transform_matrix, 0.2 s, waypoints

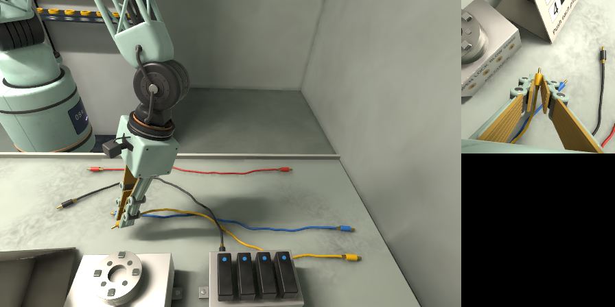R 482 -566 69, -34 -22 -92, -56 83 1, 14. Camera 683 -938 599, 8 75 -66, 100 -6 6
matrix: -0.759 -0.556 -0.339 0.482 -0.512 0.831 -0.215 -0.566 0.401 0.010 -0.916 0.069; gripper: 0.014

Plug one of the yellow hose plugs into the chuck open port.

matrix: -0.391 -0.904 -0.172 0.529 -0.832 0.427 -0.355 -0.571 0.394 0.004 -0.919 0.073; gripper: 0.000
